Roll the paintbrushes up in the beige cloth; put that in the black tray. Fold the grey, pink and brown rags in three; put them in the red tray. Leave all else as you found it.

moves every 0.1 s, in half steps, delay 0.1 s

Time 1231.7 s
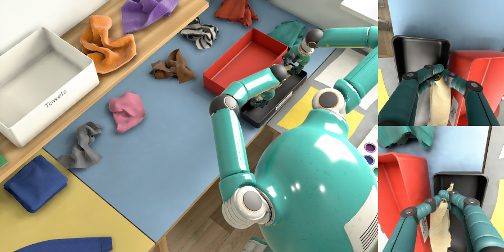C555 R590885595473594523571535439000t500494644i512504645m488508646e664801545 L550885552473594522429465561000t500506643i512497644m488492646e516809487

hold
hold
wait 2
R500502500502500499500 L500502500
R500506500 L500504500
R500508500 L500508500503502501500
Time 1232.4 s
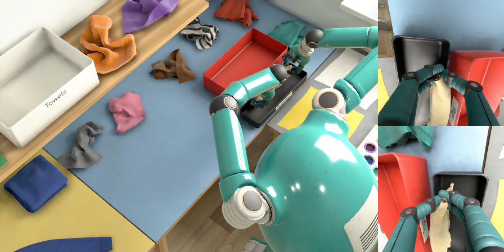C555 R590885595473593523571535439000t500494644i512504645m488508646e664801546 L550886552473594522429465561000t500506643i512497644m488492646e516810487

R501510502 L500510500
R499510503 L500510500
R498508501 L500510500
R500506500 L500508500
R500506500
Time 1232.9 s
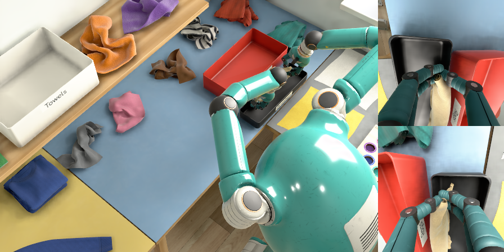C555 R590887595473594523571535439000t500494644i512504645m488508646e663801547 L550888552473593524430464561000t500506643i512497644m488492646e516811487

L500502500
hold
hold
hold
hold
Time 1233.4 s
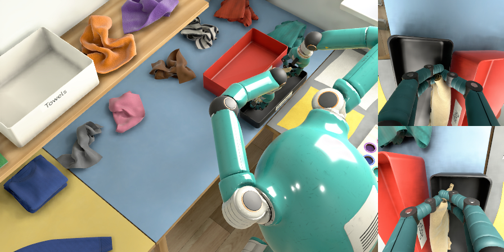C555 R590888595473594523571535439000t500494644i512504645m488508646e663801547 L550889552473593524430464561000t500506643i512497644m488492646e516811487

hold
hold
hold
hold
hold
